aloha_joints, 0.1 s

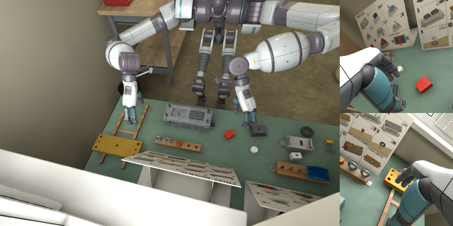R joints 99 58 -47 112 57 -86 42, 776 -305 141, 0 0 -100, 100 1 0, 110, tips 21 -7 153, 34 123 154, 10 123 155. L joints 152 46 -116 125 64 -91 117, 693 196 112, 4 2 -100, -78 -63 -4, 56, tips 21 -20 153, 34 -96 154, 9 -96 154. Torso joints 275. Base. Camera 1256 88 925, -52 -24 -82, -26 96 -11
[2.652, 0.809, -2.028, 2.188, 1.120, -1.588, 2.048, 0.47, 0.021, -0.020, 0.153, 0.034, -0.096, 0.154, 0.009, -0.096, 0.154, 1.724, 1.012, -0.819, 1.952, 1.002, -1.497, 0.736, 0.93, 0.021, -0.007, 0.153, 0.034, 0.123, 0.154, 0.010, 0.123, 0.155, 0.275, 0.000, 0.000, 0.000]

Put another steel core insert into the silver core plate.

[2.610, 0.976, -2.004, 2.227, 1.004, -1.477, 1.803, 0.48, 0.022, -0.019, 0.153, 0.034, -0.096, 0.154, 0.009, -0.097, 0.155, 1.726, 1.012, -0.819, 1.952, 1.003, -1.500, 0.736, 0.92, 0.021, -0.007, 0.153, 0.034, 0.123, 0.154, 0.009, 0.123, 0.155, 0.274, 0.000, 0.000, 0.000]
